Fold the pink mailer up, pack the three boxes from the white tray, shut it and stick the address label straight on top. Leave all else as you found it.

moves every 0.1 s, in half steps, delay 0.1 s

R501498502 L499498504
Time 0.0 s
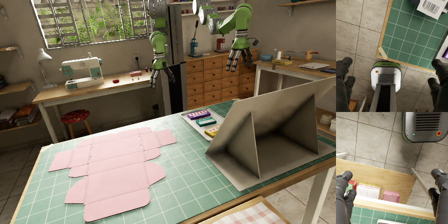C524 R478578537500600500581500559126t518426647i518574647m482574647r482426647e480540610 L586556509500600500419500441126t518574647i518426647m482426647r482574647e573505584

hold
Re499514496
Re500518494 Le503498501
L501498504
hold
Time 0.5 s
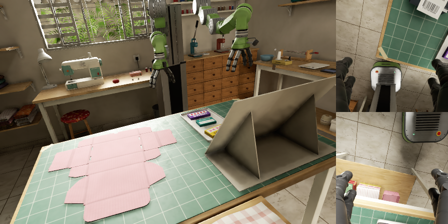C524 R478577537500600500581500559126t518426647i518574647m482574647r482426647e480541609 L586556509500600500419500441126t518574647i518426647m482426647r482574647e573505584

hold
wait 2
B501497499
B503492497
R499500503 B505486495
B507481493
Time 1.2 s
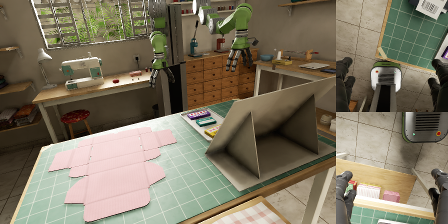C524 R478577536500600500581500559126t518426647i518574647m482574647r482426647e479542608 L586556509500600500419500441126t518574647i518426647m482426647r482574647e572505583

B509475492
B510470490
B512466488
B513461486
B515457485
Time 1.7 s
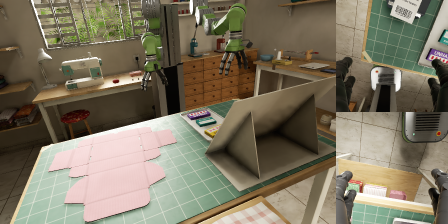C524 R467577526500600500583500556126t518426647i518574647m482574647r482426647e470542597 L574556495500600500417500444126t518574647i518426647m482426647r482574647e561505569

B516453484
B517450483
B518446481
B520443480
B520441480
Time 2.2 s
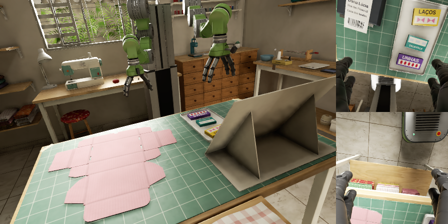C524 R442577506500600500586500550126t518426647i518574647m482574647r482426647e451542577 L546556468500600500414500450126t518574647i518426647m482426647r482574647e540505544

B520440479
B521439478
B522437478
B521437479
B521437478
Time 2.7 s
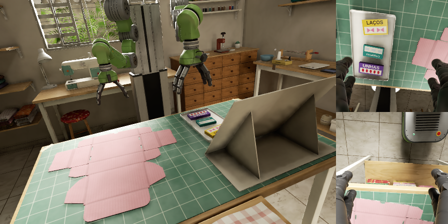C524 R410578484500600500590500543126t518426647i518574647m482574647r482426647e425542555 L511556437500600500410500457126t518574647i518426647m482426647r482574647e512505514

B521438478
B521439479
B520441480
B519444480
B518446481
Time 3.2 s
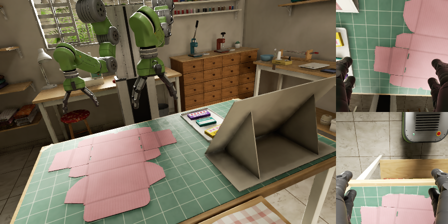C524 R380578466500600500593500537126t518426647i518574647m482574647r482426647e397542534 L477556412500600500407500463126t518574647i518426647m482426647r482574647e480505486

B518449482
B517452484
B515456485
B513460486
B512464487
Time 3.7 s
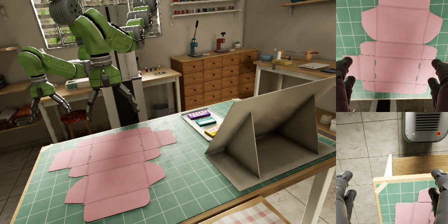C524 R348578450500600500595500530126t518426647i518574647m482574647r482426647e373542518 L442556389500600500405500470126t518574647i518426647m482426647r482574647e453505465

B511469489
B509475491
B507480493
B505485495
B504490497
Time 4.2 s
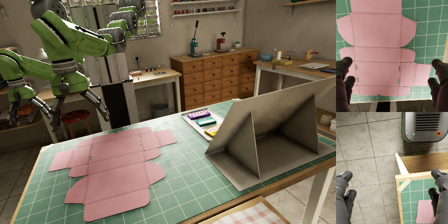C524 R331578443500600500596500526126t518426647i518574647m482574647r482426647e359542510 L422556379500600500404500474126t518574647i518426647m482426647r482574647e437506454

hold
hold
hold
hold
hold
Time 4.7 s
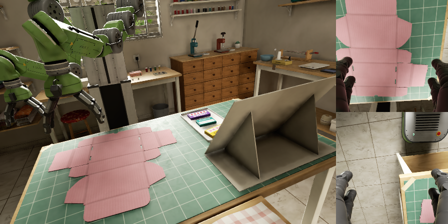C524 R329577442500600500597500526126t518426647i518574647m482574647r482426647e356542509 L420556377500600500403500474126t518574647i518426647m482426647r482574647e434506452

hold
hold
hold
hold
hold
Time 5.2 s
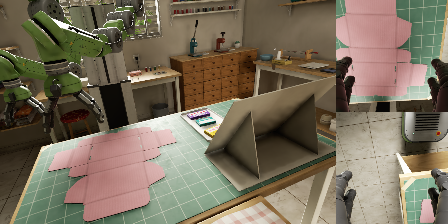C524 R329578442500600500597500526126t518426647i518574647m482574647r482426647e356542508 L419556377500600500403500474126t518574647i518426647m482426647r482574647e434505452

hold
hold
hold
hold
hold
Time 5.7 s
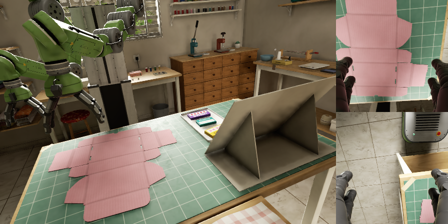C524 R329578442500600500597500526126t518426647i518574647m482574647r482426647e356542509 L419556377500600500403500474126t518574647i518426647m482426647r482574647e434505452

hold
hold
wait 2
R525496480t500505500i500495500m500495500r500505500 L513500508500472500500
R548492457t500510500i500490500m500490500r500510500e487488475 L527504510500442500500e507508502
R560490447t500511500i500489500m500489500r500511500e487482469 L534506511500430500500e517520507
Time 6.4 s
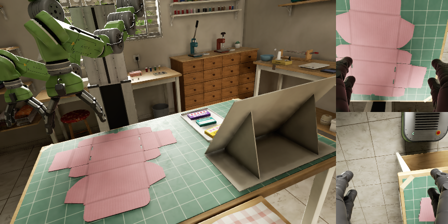C524 R330577440500600500597500526126t518427647i518572647m482572647r482428647e356542508 L420556378500600500406500467126t518574647i518426647m482426647r482574647e435506452

R561488446t500510500i500489500m500489500r500511500e488484462 L536504511500428500500
R560488449t500507500i500489500m500489500r500511500e491488458 L534506513500430500500
R560488449t500506500i500489500m500489500r500511500e495482457 L534504511500430500500e510508503
R558490449t500505500i500489500m500489500r500511500e499480456 L532506512500430500500e517516505
R558490449t500506500i500489499m500489499r500511499e501482451 L532504512500430500500
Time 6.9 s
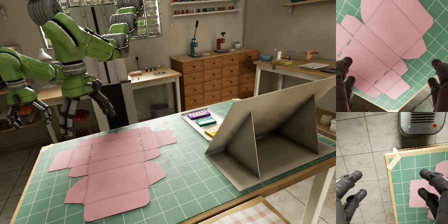C524 R348575424500600501597500526093t518444647i518553647m482553647r482447647e353537498 L430558380500600500451500413126t518574647i518426647m482426647r482574647e439511455

R560488447t500507500i500489495m500489495r500511495e504482447 L534504513500430500500
R560488447t500508500i500488490m500489490r500512490e508484444 L534502511500430500500
R558488447t500509498i500487485m500487485r500513485e513486447 L534506511502432499500
R558490449t500509494i500489488m500489488r500511488e516492443 L534504511502430499500e510504499
R558488449t500509491i500497493m500497493r500503493 L532504512500430500500
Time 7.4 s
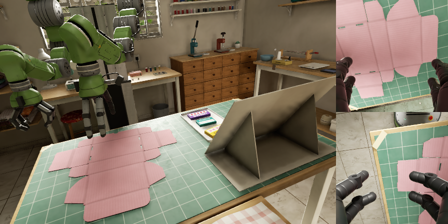C524 R363573410500600501597500526061t518456646i518533635m482533635r482467635e355532484 L438560382500600500515500401126t518574647i518426647m482426647r482574647e443516457

R558488449t500509488i500498498m500497498r500502498 L532504512500430500500
R558488447t500511489i500498500r500502500 L532504512500430500500
R558490447t500508496i500496499m500497499r500504499 L532504512498432501500
R558490449499500496500t500504503i500489496m500489496r500511496 L532504512498432501500
R558488449500500494500t500496503i500499500m500499500r500501500 L532504512498430501500
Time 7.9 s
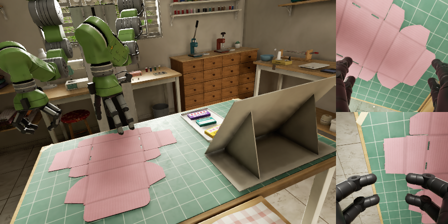C524 R378571395500600501597500526041t518471633i518527630m482528630r482473630e361530469 L447561384500600499572500430126t518574647i518426647m482426647r482574647e448519459

R558488447499500492500t500500496i500502501r500498501 L532504512496430501500
R556490448500500489500t500502495 L532504512494430500500
R556490448500500489500 L532504512494430500500
R556488448500500489500t500500499i500498500m500498500r500502500 L532504512494432502500
R556488448500500487500t500501500i500501500m500501500r500499500 L532504512494430502500
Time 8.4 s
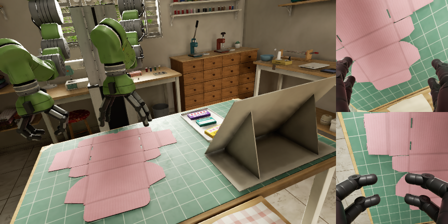C524 R394568381507600503596492526040t518471631i518527630m482527630r482473630e368524453 L455563386501600494599499488126t518574647i518426647m482426647r482574647e451524463

R553488451500500487500 L529504511494434502500
R532492470 L518502508496460501500
R509494490 L506500506498486501500
hold
hold
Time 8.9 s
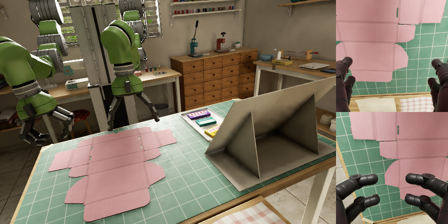C524 R403567372513599504596487526040t518472631i518528630m482528630r482472630e372518443 L460564387502600491597501526126t518574647i518426647m482426647r482574647e454528466

hold
hold
hold
L499496504
R499498504
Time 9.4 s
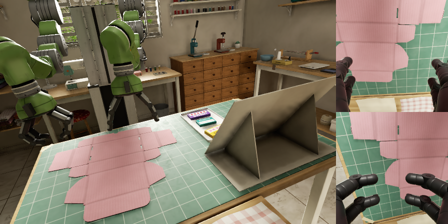C524 R403567372513599503596486526040t518472631i518528630m482528630r482472630e372519443 L460564387502600491597500526126t518574647i518426647m482426647r482574647e454528466

hold
hold
hold
R499502503 L501502504
R501512502e501510496 L501514504e501514496
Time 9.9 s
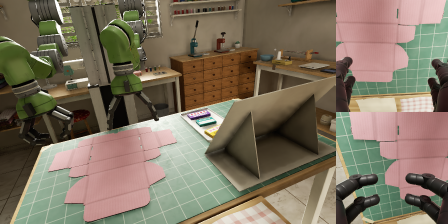C524 R403567372513599503596486526040t518472631i518528630m482528630r482472630e372519443 L460564388502600491597501526126t518574647i518426647m482426647r482574647e454528466

R501528502e501528496 L501528504e501530496
R499544503e501540496 L501542502e501540496
R499550503e501544497 L500550500e499542498
R499550503e501546497 L499550503e500544500
R499544503e501544497 L499544504e499542498
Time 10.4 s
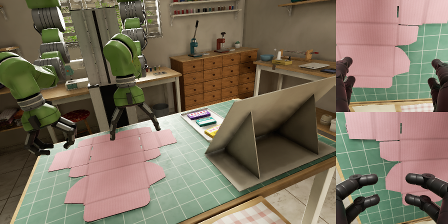C524 R403576372513599504596486526040t518472631i518528630m482528630r482472630e372527443 L460573388502600491597500526126t518574647i518426647m482426647r482574647e454536466

R499540503e501540497 L499540504e499540498
R499540504e501538497 L499538504e499540498
R501540504e501540496 L501540502e501540496
R501538504e502542495 L501538502e501540496
R501530502e502538495 L501530502e500538494
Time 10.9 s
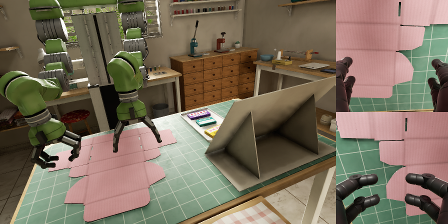C524 R403589372513599504596486526040t518472631i518528630m482528630r482472630e372539443 L460586388502600491597501526126t518574647i518426647m482426647r482574647e454548466

R499514503 L499514503e500522494
R499502503 L499502504
hold
hold
hold
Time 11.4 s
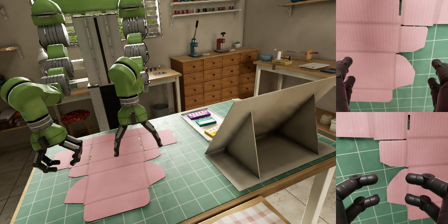C524 R403592372513599503596486526040t518472631i518528630m482528630r482472630e372544443 L460589388502600491597500526126t518574647i518426647m482426647r482574647e454553466

R504510492501500496500 L498516484499500498500
R506522481502502493500 L495532463497500499500
R506528476503502490500 L493540456497500499500
R508526476503500490500 L493538458495500498500
R508524476501500491500 L493536464
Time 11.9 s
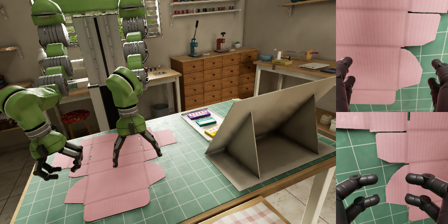C524 R404596369518598505595482525040t518472631i518528630m482528630r482472630e372543440 L459595382503600491597500526126t518574647i518426647m482426647r482574647e453550462

R508522480499502492500 L494534472
R503512490500502494500 L496528484496500499500
R500502500499500496500 L497526492
L497526499
L501524502
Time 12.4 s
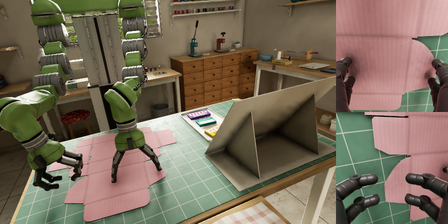C524 R406601364523597506594476524040t518472631i518528630m482528630r482472630e371540435 L458605374504599489597499526126t518574647i518426646m482426647r482574647e452545459

L502518506
hold
R502502499 L499518504i500502501
Li500503501
hold
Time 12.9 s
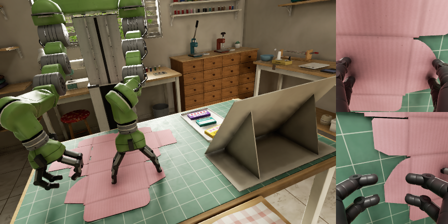C524 R406600364524597506594476524040t518472631i518528630m482528630r482472630e371541435 L458605374503599488597500526126t519575646i518424646m482426647r482574647e453545458

hold
Lt500499501i500503502
R500500500 Lt500498501
R502502499 Li500504502
hold
R500500500
hold
Li500505502
R502508499501500497500
R506522500504500492500 L500524506t500497501
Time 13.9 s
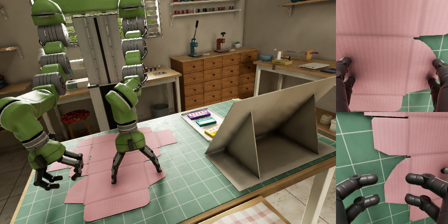C524 R406601364524597506594476524040t518472631i518528630m482528630r482472630e371540435 L458605374503599488597500525126t519575646i518425646m482426647r482574647e453544458

R506530500503500490500
R504536501 Lt499497501i500505502
R504532501
R506520500 Li500506502
R510514503 Lt500496502
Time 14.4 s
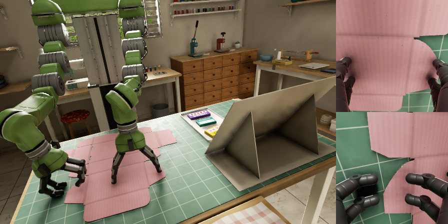C524 R407608364528596507593471524039t518472630i518528630m482528630r482472630e371540434 L458605374503599488597501526126t518575646i518425646m482426647r482574647e453544458

R515514505 Lt500496502
R517512507 Li500506503
R517512507
R513512506t500502500 Lt500495502i500506503
R508512506t500503500
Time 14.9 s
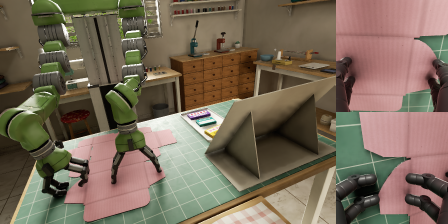C524 R409608364527596507593473524041t518471630i518528630m482528630r482471630e373540434 L458605374503599488597501526126t518575646i518425646m482426647r482574647e453544458

Rr500502500 Lt500495502
Rr500503500 Li500507502
hold
Rt500503500r500504500 Lt500494502
Rt500504501 L502526506
Rr500504500 Li500507503
Rr500505500
R508510506 Lt500494502i500508503
R508502506
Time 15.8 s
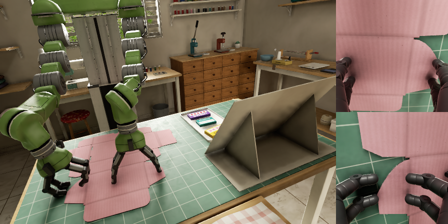C524 R410608365527596506593473524039t518473631i518528630m482528630r482470631e373540434 L458605374503599488597500526126t518575646i518425646m482426647r482574647e453544458

R511496507r500506499
R510492505t500499500
R510488505t500498499r500508498 Lt500493503
R510484505t500498499r500510497 Li500509504
R513482506r500511496
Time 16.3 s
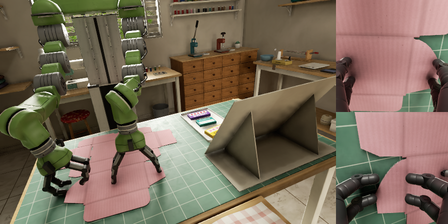C524 R410606365528596507593472524038t518474631i518528630m482528630r482467632e373540435 L458605374503599488597501525126t519575646i518425646m482426647r482574647e453544458

R515480507t500499500r500512496 Lt499492503
R520478508r500514496
R522480507r500515495
R524482508r500516495 Li500509503
R527486510r500516495
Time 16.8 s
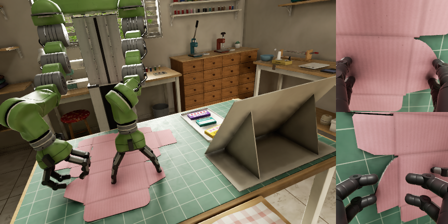C524 R412601365528596506593471524039t518472630i518528630m482528630r482467632e374540435 L458605374502599488597501525126t519575646i518426647m482426647r482574647e453544458

R513492506501498502500r500514497
R487504500501498504500 Lt500491503
R468518493500498506500r500505501
R460530489499500509500r500496503 Li500510503
R469538490497500510500r500491503
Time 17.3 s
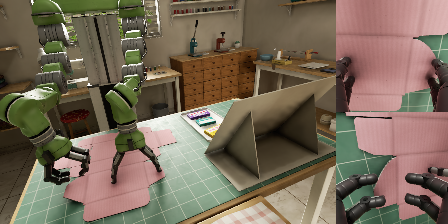C524 R411599365525597506593474524040t518472631i518528630m482528630r482483627e374540435 L458605374503599488597500526126t518574647i518424646m482426647r482574647e453544458

R483542495497500510500r500490503 Li500511504
R500536500497500510500 Li500512504
R512524504498500507500
R523510505498500507500
R534504507498500507500 Li500513505
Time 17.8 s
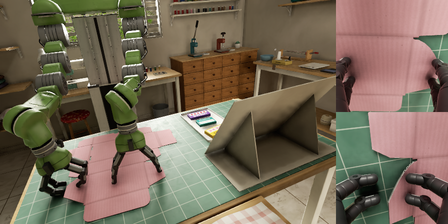C524 R407608364518598505595482525040t518472631i518528630m482528630r482473631e374540435 L458605374503599488597500526126t518574647i518424646m482426647r482574647e453544458

R539498509497500510500
R543492512496500512500
R532490507497500510500 Li500513505
R518494502 Li500514505
R506498500501500502500
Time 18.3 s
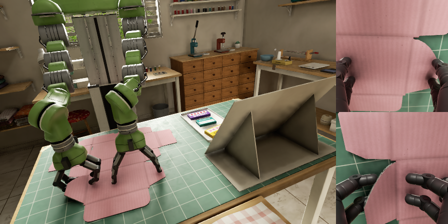C524 R416607367510600502596490525040t518472631i518528630m482528630r482472631e381539436 L458605374503599488597500526126t519574647i518425646m482426647r482574647e453544458

hold
hold
hold
R509500497491500503500t500502500i500495500m500495500 Li500515505
R520500495483500506500 Lt499491503
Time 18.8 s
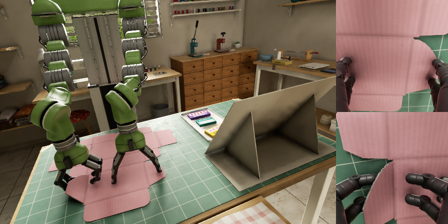C524 R417607367508600502596491525040t518472631i518528630m482528630r482472631e382538436 L458605374503599488597500525126t519574646i518425646m482426647r482574647e453544458

R525500493479502507500 L500526506
R523500494479502506500i500495500m500495500 Li500515504
R518500496486500503500t500500499i500495500m500495500r500501499
hold
Ri500495500m500495500r500501499 Li500515505
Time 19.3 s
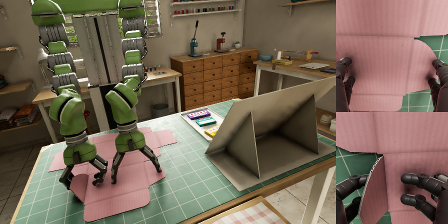C524 R421607365504599487597500525033t518471631i518520630m482520630r482469631e384544442 L458605374503599488597500526126t518575646i518425646m482426647r482574647e453544458

Ri500495501m500495501r500499500
Rm500495500 Lt500490503i500515505
Ri500495500m500495500
Rt500502500i500494500m500495500
Rt500497501i500494500m500495500 Li500516505
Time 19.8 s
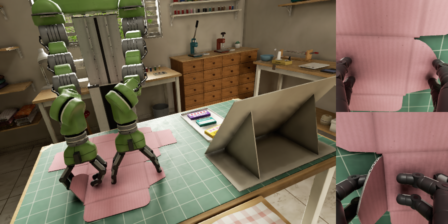C524 R421607365504599486597500525027t518470631i518514631m482513631r482467631e384544442 L458605374503599488597501526126t518575646i518425646m482426647r482574647e453544458

Ri500495500m500495500 Lt500489503
Ri500494500m500495500
Ri500495500m500495500r500501500 Lt500489504
Rt500501500i500497498m500498498r500505499
Rt500506499i500493495m500493495r500512497
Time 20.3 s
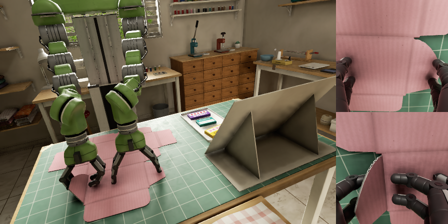C524 R421607365504599486597500525022t518467632i518506631m482506631r482465632e384544442 L458605374503599488597501526126t518575646i518425646m482426647r482574647e453544458

Rt500511496i500489490m500489491r500519493 Li500517506
Rt500511496i500488491m500488491r500520492 Lt500488504
Rt500511495i500489494m500489494r500518492
Rt500510496i500490498m500489498r500515495
R502500499t500509497r500515495
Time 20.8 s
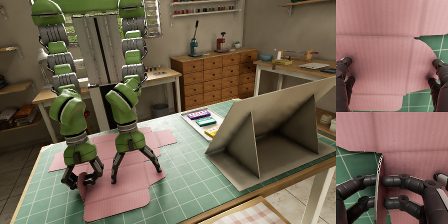C524 R421607365504599486597499525000t518479628i518495622m482494622r482479628e384544442 L458605374503599488597501525126t519575646i518425647m482426647r482574647e453544458

Rr500516494 Lt499488504
Ri500492496m500492497r500517492
Rm500492496
Li500518505
Lt500488504
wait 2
L494496525i500518505
R499508498 L488472549504502499500
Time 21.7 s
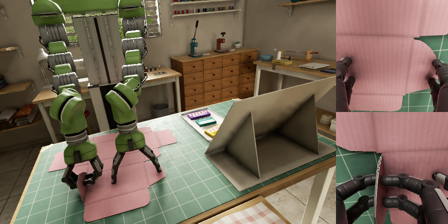C524 R421606365504599486597500525000t518478630i518493625m482493624r482478630e384544442 L458605374503599488597500526126t518574647i518425646m482426647r482574647e453544458

L478472576504502501500
L472484595506500500500t500506498i500493498
L468496607508498499500t500510497i500486496
L467498603509500501500t500510497i500485496
L472500587507500502500
